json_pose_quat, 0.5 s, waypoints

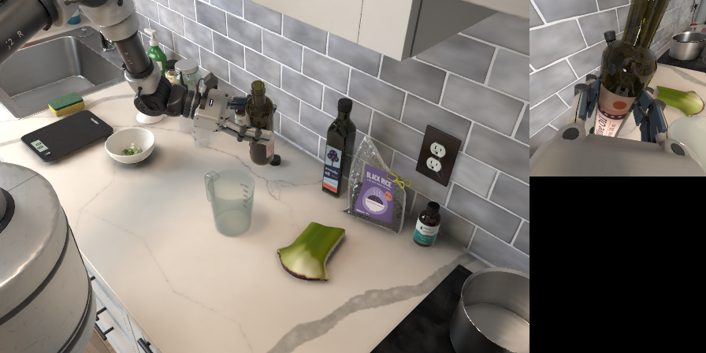R 642 -113 1121, 56 -78 -28, -81 -44 -38, 60. Camera -92 -678 1738, 61 47 -64, 61 -79 0
{"arm": {"position": [0.642, -0.113, 1.121], "rotation": [0.161, 0.620, -0.503, 0.580], "gripper": 0.060}}

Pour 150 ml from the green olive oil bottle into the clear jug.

{"arm": {"position": [0.630, -0.065, 1.092], "rotation": [0.012, 0.540, -0.576, 0.614], "gripper": 0.050}}
